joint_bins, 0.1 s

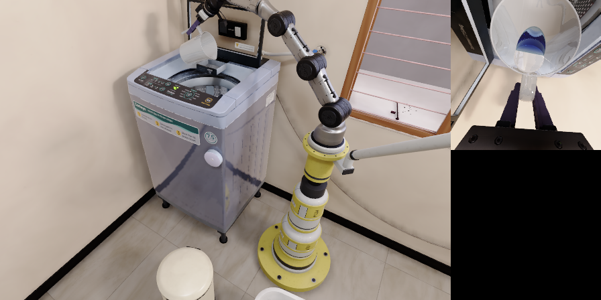R joints 55 43 0 42 13 52 -25, 452 -567 1161, 54 -46 -70, 58 81 -8, 22. Camera 552 759 1574, -14 -75 -65, -98 19 -1

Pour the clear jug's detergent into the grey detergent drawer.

129 134 127 122 130 126 114 0
